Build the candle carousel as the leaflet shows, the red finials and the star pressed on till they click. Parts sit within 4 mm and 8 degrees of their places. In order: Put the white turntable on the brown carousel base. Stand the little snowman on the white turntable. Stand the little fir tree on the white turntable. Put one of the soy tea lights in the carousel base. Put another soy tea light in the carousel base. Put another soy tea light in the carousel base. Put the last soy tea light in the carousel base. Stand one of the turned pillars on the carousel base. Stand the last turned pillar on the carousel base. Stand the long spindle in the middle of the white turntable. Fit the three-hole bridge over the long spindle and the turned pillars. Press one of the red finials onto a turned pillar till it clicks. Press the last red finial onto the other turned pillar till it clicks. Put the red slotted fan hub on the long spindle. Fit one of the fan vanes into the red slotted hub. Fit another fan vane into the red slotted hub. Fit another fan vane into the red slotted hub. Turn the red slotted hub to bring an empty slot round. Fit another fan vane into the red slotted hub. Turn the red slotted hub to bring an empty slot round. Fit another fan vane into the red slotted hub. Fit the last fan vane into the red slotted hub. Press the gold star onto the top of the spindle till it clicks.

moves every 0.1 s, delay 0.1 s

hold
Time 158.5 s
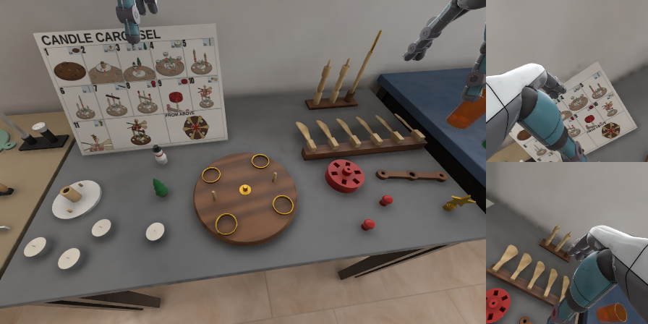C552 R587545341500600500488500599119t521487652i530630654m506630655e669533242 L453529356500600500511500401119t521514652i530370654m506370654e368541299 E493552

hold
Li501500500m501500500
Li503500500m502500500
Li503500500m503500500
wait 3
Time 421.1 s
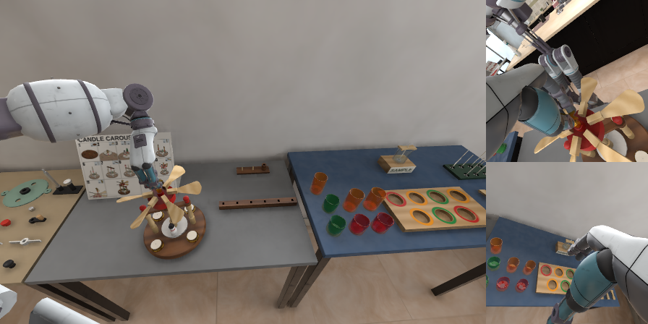C543 R636556326500600500531500595119t521486652i530630654m506630655e652495188 L426619362510599494472508596001t521452654i534431655m509430655e347545312 E518542

Lt500501500m500499500
Lt500503500i500497500m500497500
Li500497499m500497499
Li500497500m500498500
Lt500502500i500499500m500501500
Li501501500m500501500
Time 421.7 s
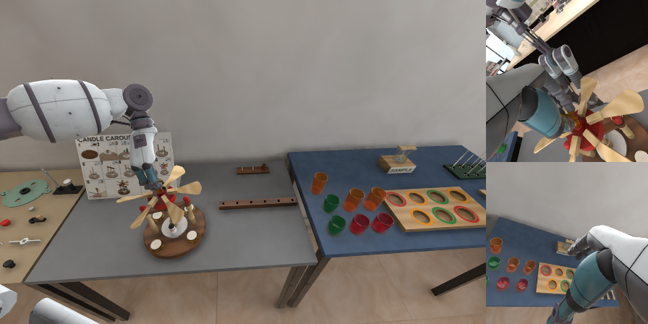C543 R636556326500600500531500595119t521486652i530630654m506630655e653495188 L426619362510599494472508596007t521455653i533428654m509427654e347545312 E518542

Lt501501500
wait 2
L500492500t500502499i500498500m500498500
L501483499
L502472496t500502500e498492497
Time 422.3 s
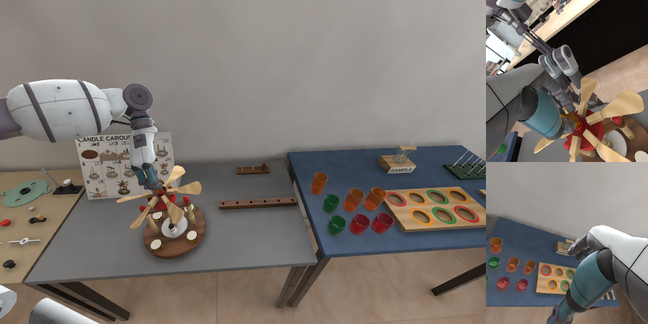C543 R636556326500600500531500595119t521486652i530630654m506630655e653495188 L426618362510599494472508596009t521457653i534428654m509428654e346545312 E518542

L504466491t500502500i500498500m500498500
L510466479t500505500i500495500m500494500
L516471466t500508500i500492500m500491500
L520477457t500510500i500489500m500489500
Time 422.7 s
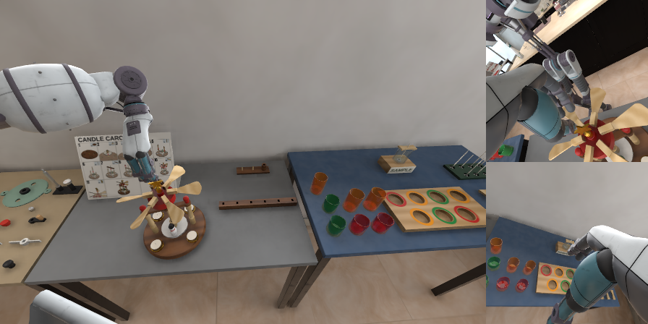C543 R636556326500600500531500595119t521486652i530630654m506630655e652495188 L428605357510599495472508596015t521460653i534424654m509424654e344542309 E518542

L521485454t500510500i500490500m500491500
L521495456
L518503462
L512509476499500499500
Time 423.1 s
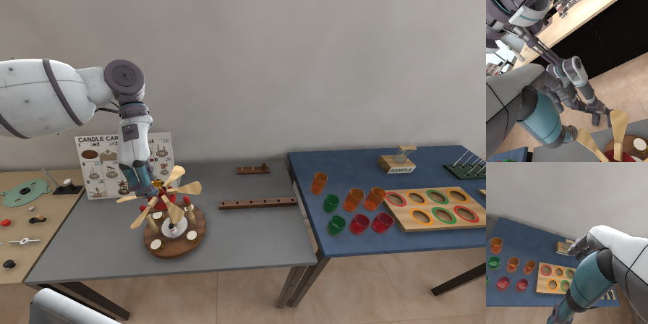C543 R636556326500600500531500595119t521486652i530630654m506630655e653495188 L436598341509599495472507596037t521470653i534413654m509413654e341542303 E518542

L506512489
hold
L500503499
hold
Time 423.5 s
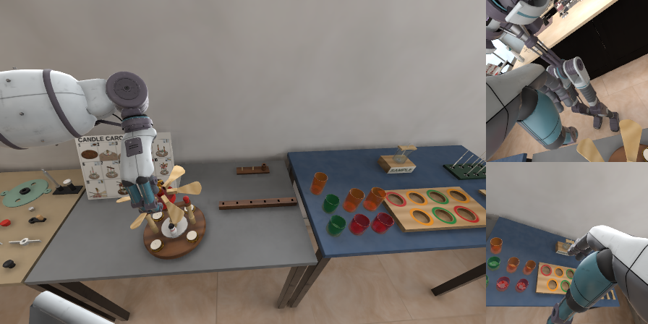C543 R636556326500600500531500595119t521486652i530630654m506630655e652495188 L440601332510599495472508596040t521472653i534412654m509412654e340543302 E518542

hold
hold
hold
hold
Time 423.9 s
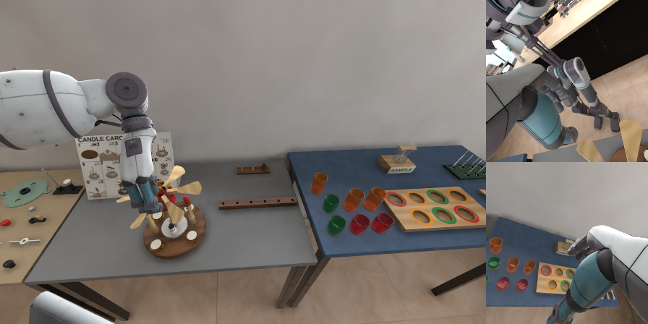C543 R636556326500600500531500595119t521486652i530630654m506630655e653495188 L440602332510599495472508596040t521472653i534412654m509412654e340543302 E518542

hold
hold
hold
hold
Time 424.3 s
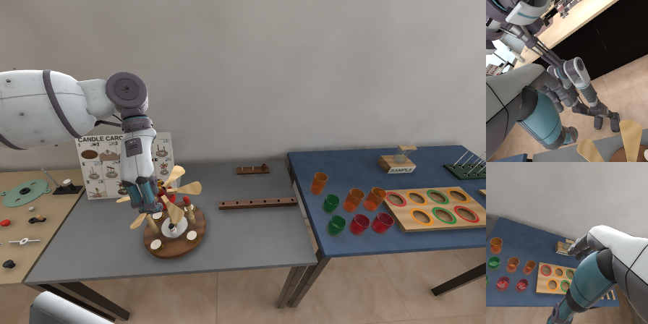C543 R636556326500600500531500595119t521486652i530630654m506630655e653495188 L440602332510599494472508596040t521472653i534412654m509412654e340543302 E518542

hold
hold
hold
hold
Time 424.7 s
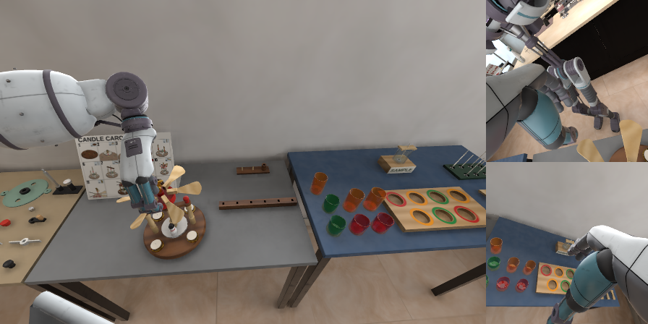C543 R636556326500600500531500595119t521486652i530630654m506630655e653495188 L440602332510599494472508596040t521472653i534412654m509412654e340543302 E518542

done
